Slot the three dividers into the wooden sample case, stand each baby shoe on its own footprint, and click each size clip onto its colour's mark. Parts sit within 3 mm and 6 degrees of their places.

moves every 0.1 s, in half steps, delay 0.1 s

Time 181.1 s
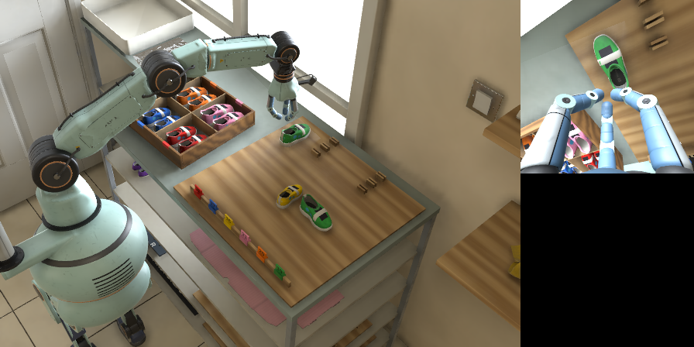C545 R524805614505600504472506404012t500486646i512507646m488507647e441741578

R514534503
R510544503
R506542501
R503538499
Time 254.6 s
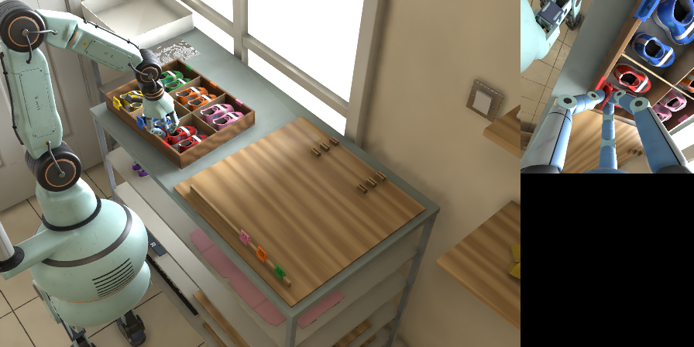C545 R435805595512599509572485568000t500488646i504502646m495505646e364693558

R500516496
R501514498
R500514500
R498516499
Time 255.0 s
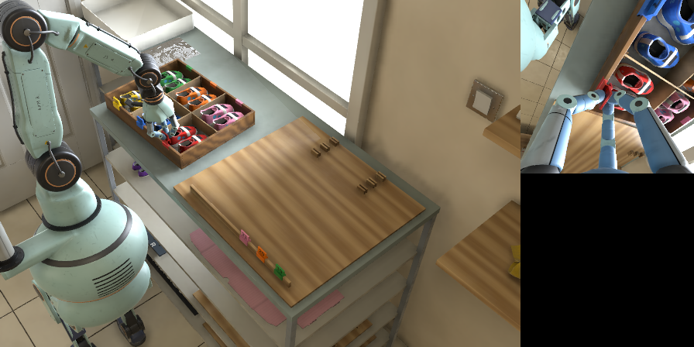C545 R435808594512599510572484568000t500488646i504502646m495505646e365693559

R500514500
R500508500
R500502500
hold
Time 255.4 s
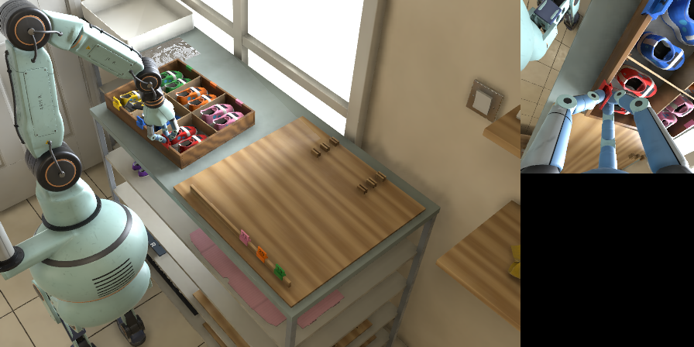C545 R435811594512599510572484568000t500488646i504502646m495505646e367693560

hold
R500506500501500498500
R500512500
R500516500
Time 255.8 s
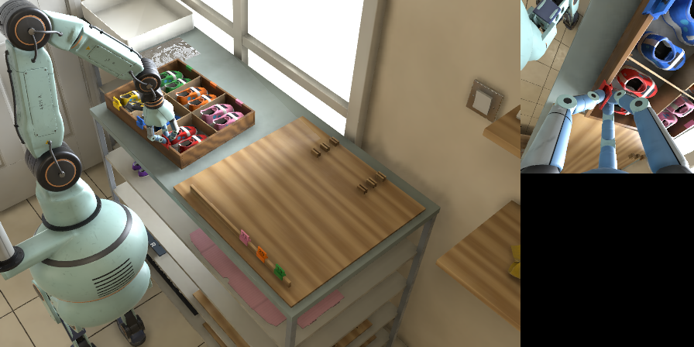C545 R435812594513599511572483568000t500488646i504502646m495505646e367693560

R500516500
R500512500
R500514500
R500516500
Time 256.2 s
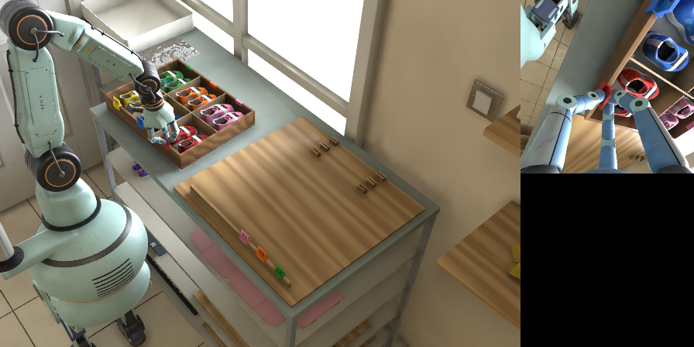C545 R435813594513599511572483568000t500488646i504502645m495505646e368693561

hold
R500508500t500524485
R500502500
R500500500
R499498502
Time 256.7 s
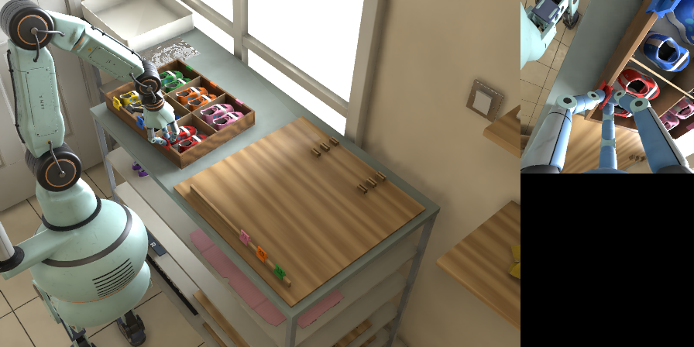C545 R435813594513599511572484568000t500488646i504502645m495505646e368694561

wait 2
R500496500t500519489i477487481m525484479
Rt500514493i483490488m518488487
R500492500t500510495i487493491m514490490
R500488500t500508497i490494494m511492493
R500488500t500506497i492496495m509494494
R500488500t500505498i493497496m507496496
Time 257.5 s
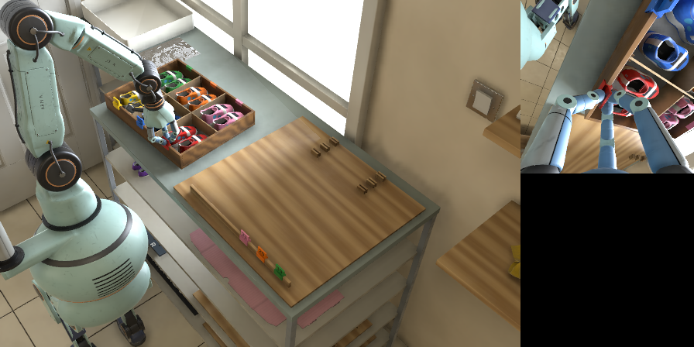C545 R435813594513599511572484568001t500487646i505502646m494503646e367693560

Ri494498497m506497497
Rt500504498i495498497m505497497
Ri496498497
Rm504498497
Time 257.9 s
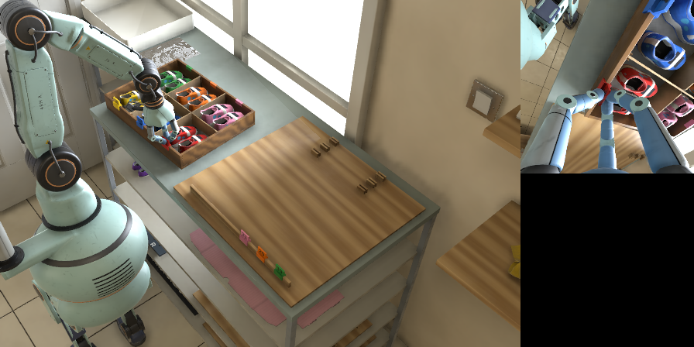C545 R435812594513599511572483568003t500486647i506503646m494503647e367693560

Rt500504498i496499498m504498498
Rt500503498
Ri497499498
Rt500502499i499500499m501499499
Rt500499500i504503500m496502500
Rt500498500i508505500m492505500
Rt500498500
hold
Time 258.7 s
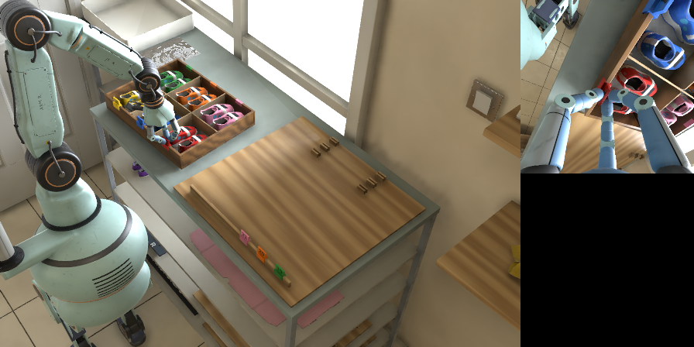C545 R435811594513599511572483568011t500484647i511506646m489506647e367693560

hold
hold
hold
R500492500
R500482500
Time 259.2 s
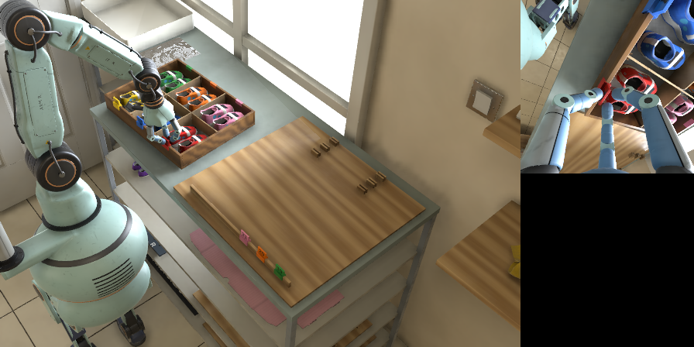C545 R435811594513599511572483568017t500483647i514508646m486508647e367693560

R498468499
R501458498
R509458486
R520466472499500502500
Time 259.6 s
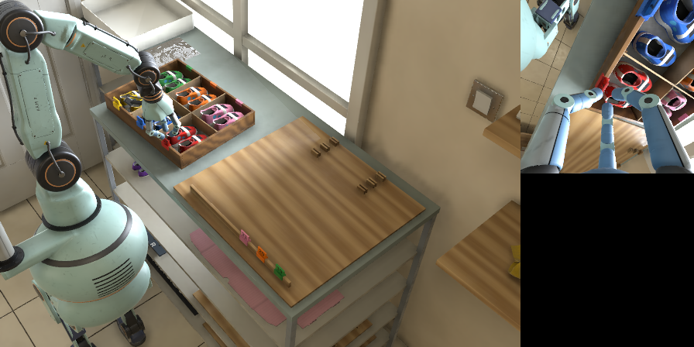C545 R435805594513599511572483568017t500483647i514508646m486509647e363693557

R537480451496500503500
R551494431496502503500
R566500414496502503500
R572502402496502505500
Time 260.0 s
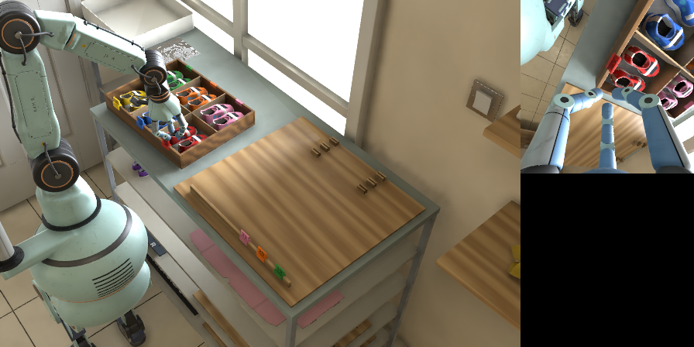C545 R442800584511599510572485568017t500483647i514508646m486509647e364693556

R574502398496504505500
R575502396496504505500
R574502398495502502500
R577502397495502502500
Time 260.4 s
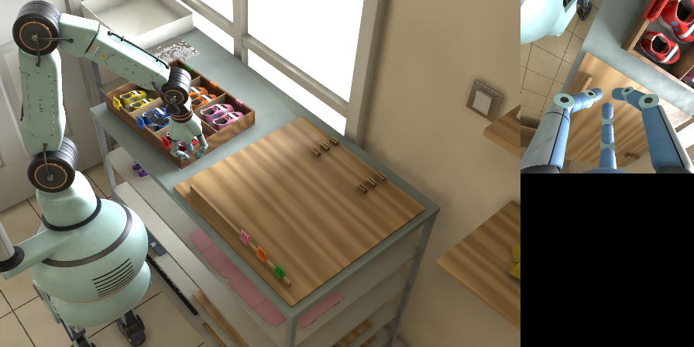C545 R458800562507599508574489566017t500483647i514508646m486509647e378693555

R578502395494502504500
R577502397494504504500
R576506399495504502500
R577510397495502502500
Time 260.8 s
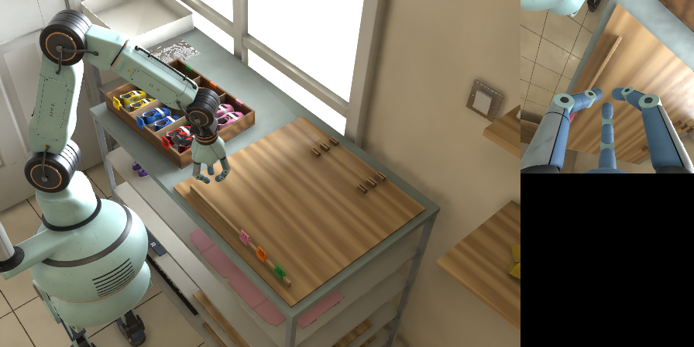C545 R474800539504600505575493565017t500483647i514508646m486509647e396696549

R578522395494502504500
R576532399
R565534412496502503500
R554532426495502502500
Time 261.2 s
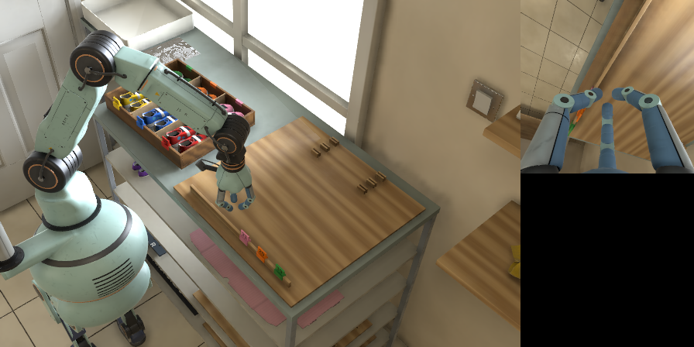C545 R490804516502600502577497564017t500483647i514508646m486509647e414703538

R539526448496502500500
R526522466
R516514481
R508508493
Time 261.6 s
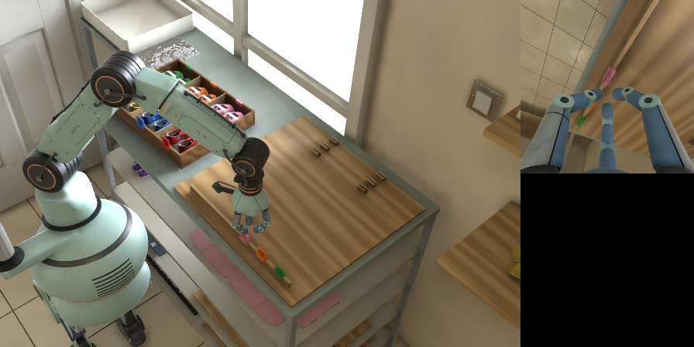C545 R499809504500600501577500563017t500483647i514508646m486509647e424710530

R504502497
hold
hold
hold
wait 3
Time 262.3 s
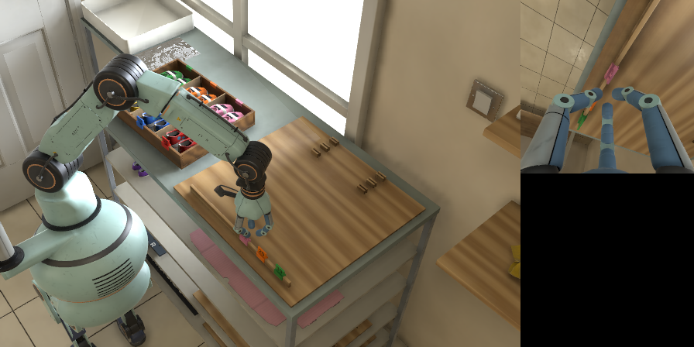C545 R500810503500600500577500563017t500483647i514508646m486509647e425711529

R490510511
R481518522
R480520523499500502500
R484522519
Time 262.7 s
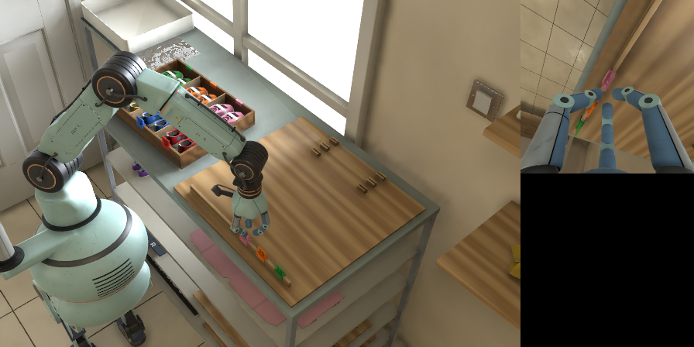C545 R497813505500600500578500563017t500483647i514508646m486509647e424710531

R493528510
R496534503
R500528500
R500518500
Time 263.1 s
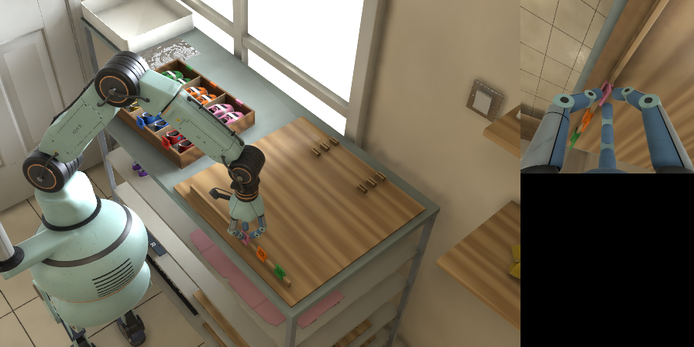C545 R496819507499600500577501563017t500483647i514508646m486509647e425711532

R500510500
hold
hold
hold
Rt500505500i496498500m505497500
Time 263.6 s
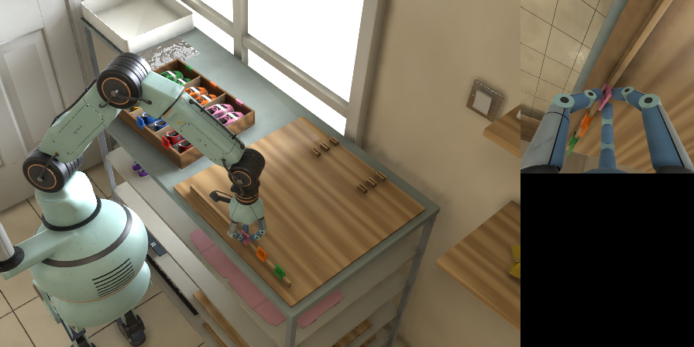C545 R496821507500600500577500563017t500483647i514508646m486509647e427712532

hold
Rt500503500
Rt500499499i495497500m506496499
Rt500499499m506496499
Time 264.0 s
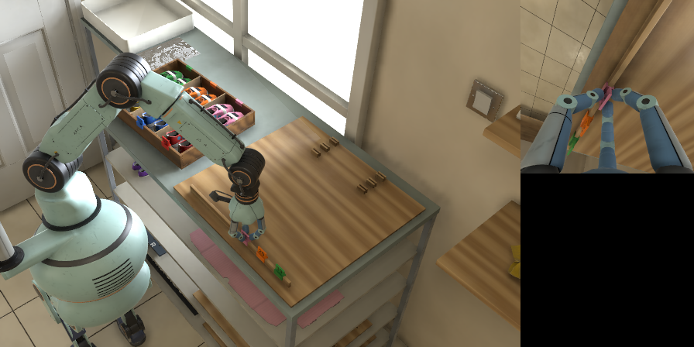C545 R496821507500600500577500563012t500485648i512508647m489507648e426712532

Ri495496499m506496499
Ri494496499m506496499
hold
Rt500506497i492495495m509494494
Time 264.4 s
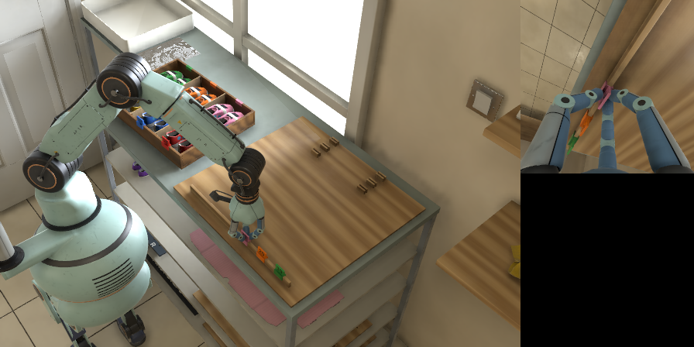C545 R496821507500600500577500563008t500484647i508506648m492506648e426712532

Rt500516492i481488485m521487484
Rt500525486i471482474m531481473
Rt500526485i470481472m532480471
R498498499500502500500t500524485
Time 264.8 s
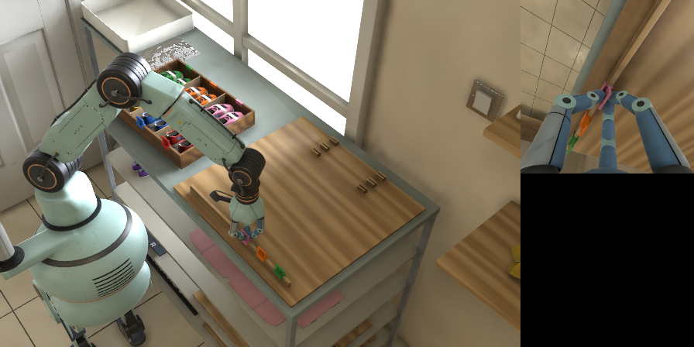C545 R496821508500600500577500563002t500489645i505506646m495506647e426712532

R498494499m531479470
R498486499
R500474500
R500458500
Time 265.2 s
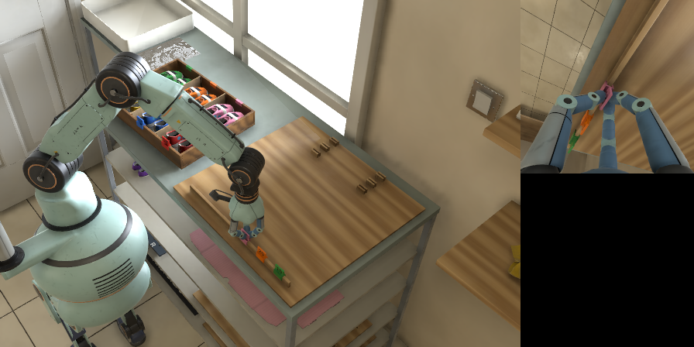C545 R496819507500600500578500563002t500490645i505507647m495507647e426711532

R500450500
R500450500
R500456500
R500470500
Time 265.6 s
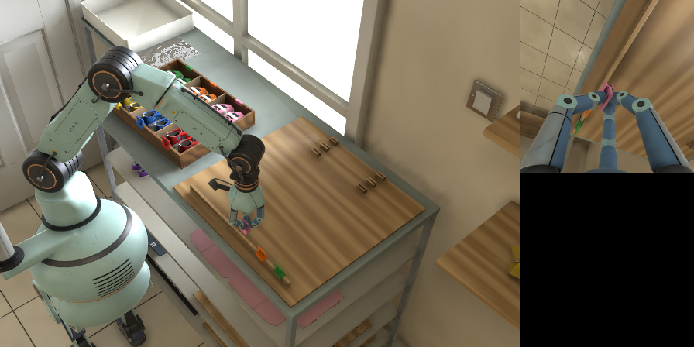C545 R496809507500600500578500563002t500490644i505507647m495507647e422708533

hold
R500498500
hold
hold
R499486515
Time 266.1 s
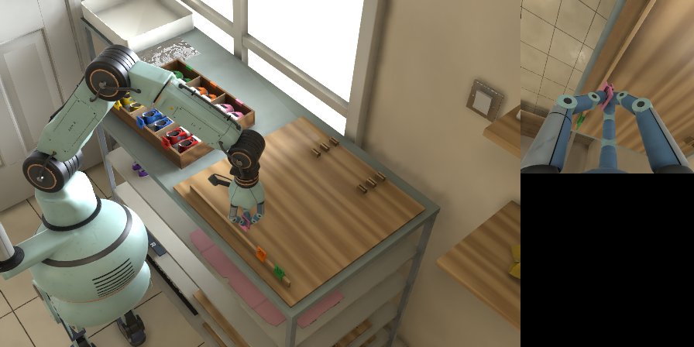C545 R496806507500600500578500563002t500490644i505507647m495507647e421708533

R499474535500498500500
R496480563501498498500
R496492587
R496498605503498499500
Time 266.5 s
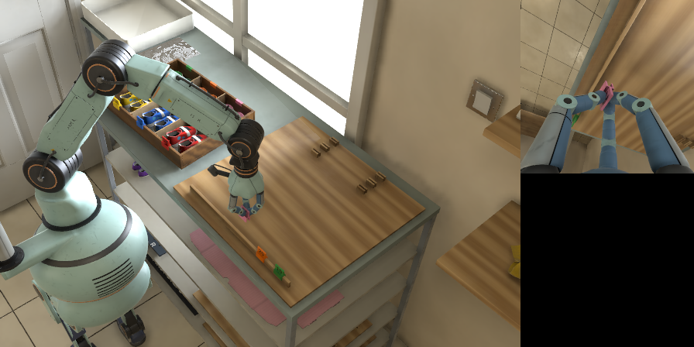C545 R495802515501600500577500563002t500490644i505507647m495507647e418706537

R494500617504498497500
R492500625504498497500
R492500625504498497500
R493500624504498497500
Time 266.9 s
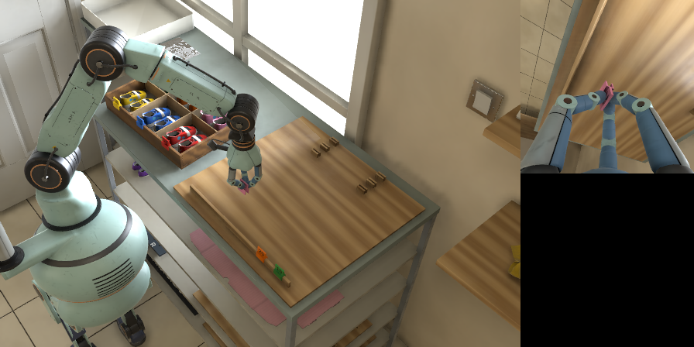C545 R494802540502600501577497564002t500490644i505507647m495507647e414704548

R493500624504498497500
R492500625504498497500
R493500624504498497500
R493500624504498497500
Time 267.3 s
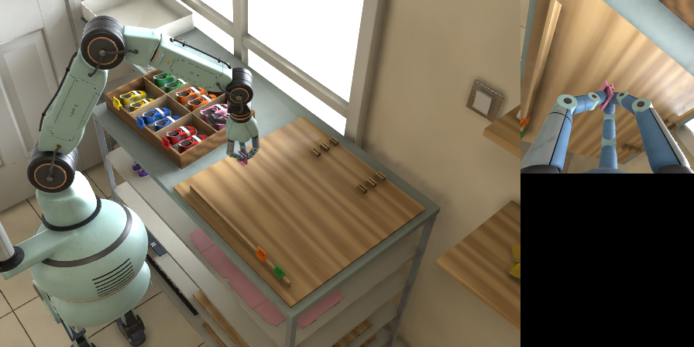C545 R493802568504600503576495565002t500490644i505507647m495507647e411704560

R492500625504498497500
R492500625504498497500
R493502624504498497500
R495502624504498497500
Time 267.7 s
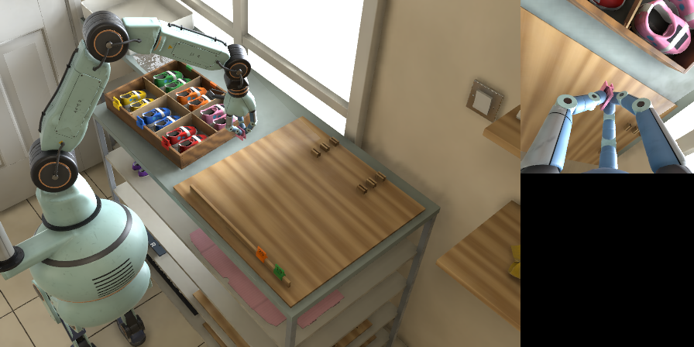C545 R492802595506600504575492566002t500490644i505507647m495507647e410707570

R495500624504498497500
R493500624504498497500
R494502622504496497500
R496504609504498497500
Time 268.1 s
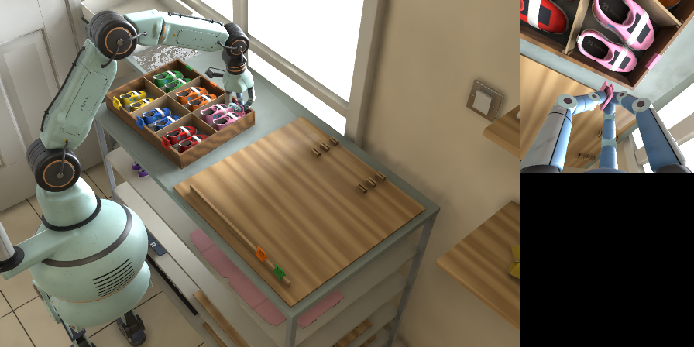C545 R491802623508599506574490567002t500490644i505507647m495507647e412714581

R496508589504498497500
R497514561
R498516541
R500512522501500498500
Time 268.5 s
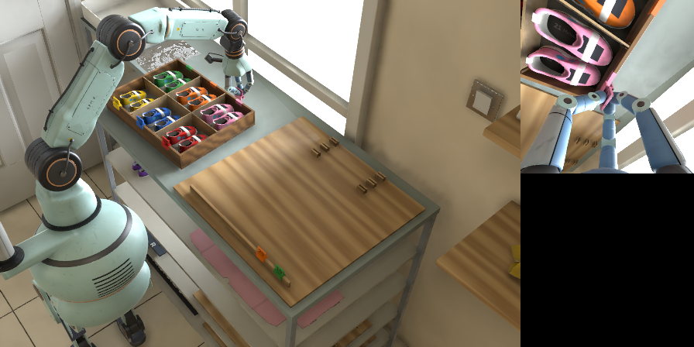C545 R490804643510599507572488568002t500490644i505507647m495507647e414722590

R500506509
R501502503
R500500500503500499500
R500500500
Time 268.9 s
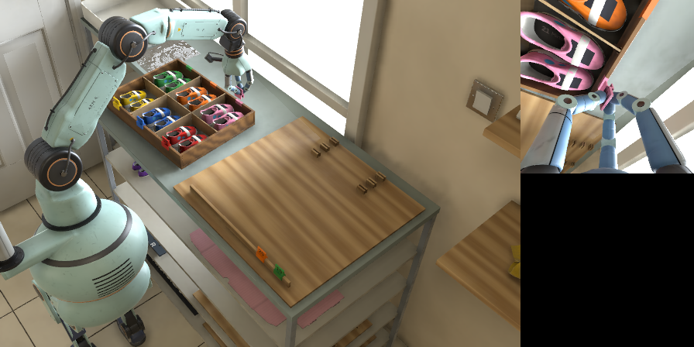C545 R490805646510599507572488568002t500490644i505507647m495507647e415724592

hold
hold
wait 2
R500510500
R499518497
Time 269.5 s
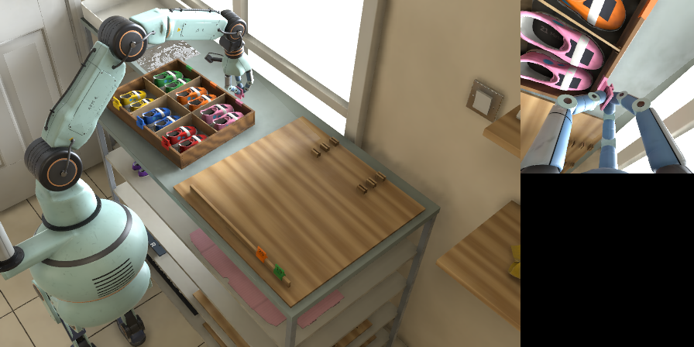C545 R490805646511599508572487568002t500490644i505507647m495507647e414723592

R499518497
R500514500
R500514500
R500516500
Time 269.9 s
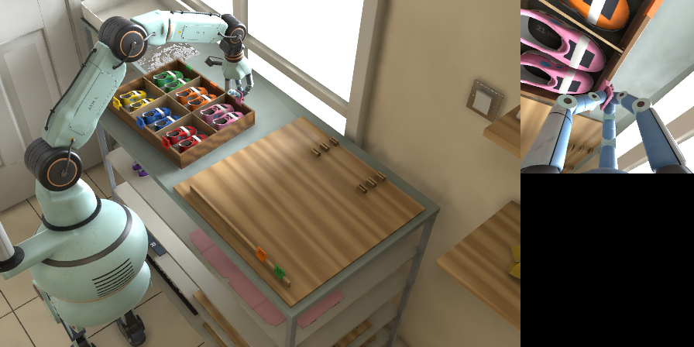C545 R490809646511599508572487568002t500490644i505507647m495507647e415724592

R500512500
R500506500
R500502500
R500502500
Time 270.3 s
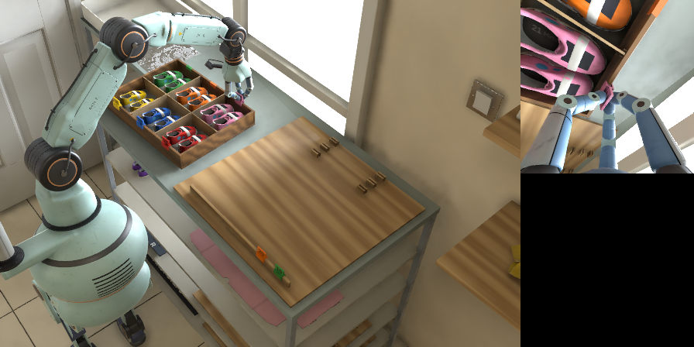C545 R490812646511599508572487568002t500490644i505507647m495507647e415725593

hold
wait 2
R501506498499500502500
R501512498
R502518501
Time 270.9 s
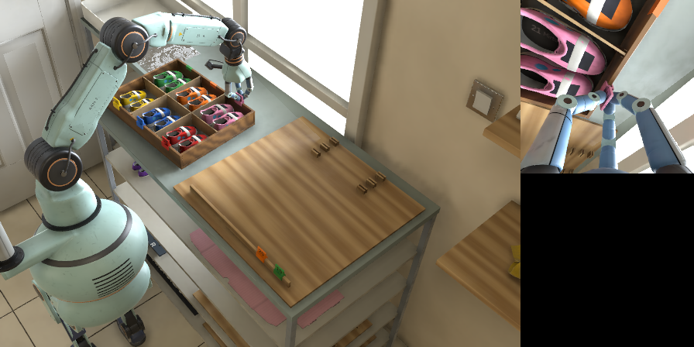C545 R490812646510599508572487568002t500490644i505507647m495507647e415725593

R500524500
R500528500
R500530500
R502530501t500521487
